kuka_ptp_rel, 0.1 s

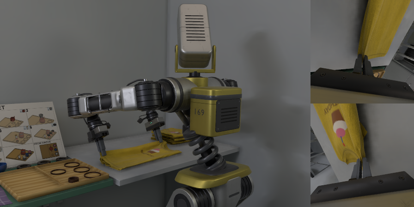R joints 74 25 -81 53 87 -107 -67, 492 -222 46, -42 -4 -90, 90 9 -43, 5. L joints 78 28 -92 69 101 -97 -43, 452 160 45, -43 -4 -90, -90 -8 43, 5. Torso joints 371. Base. Camera -767 875 432, 76 -64 -11, -64 -77 1

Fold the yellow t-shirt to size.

R: PTP_REL {A1 0.12, A2 -1.51, A3 -0.33, A4 -2.89, A5 -0.29, A6 -0.30, A7 -1.33}
R: GRIP(0.0)
L: PTP_REL {A1 -0.27, A2 -0.74, A3 0.06, A4 -1.74, A5 -0.05, A6 -0.03, A7 -1.09}
L: GRIP(0.0)
